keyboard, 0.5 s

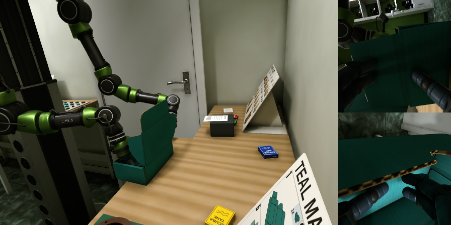R -155 421 708, 47 80 38, 22 -52 82, 18, tips 0 -17 144, 12 18 147, -12 18 146. L -100 363 827, -44 2 -90, 24 97 -10, 52, tips 0 34 145, 12 -36 146, -12 -35 146. Base. Camera 1247, -4 31 95, 99 13 0

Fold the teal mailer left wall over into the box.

R> z34 L> a6 f2 s12 i21 q6 l10 z14 thumb 0 2 0 index 0 -3 0 middle 0 -2 0
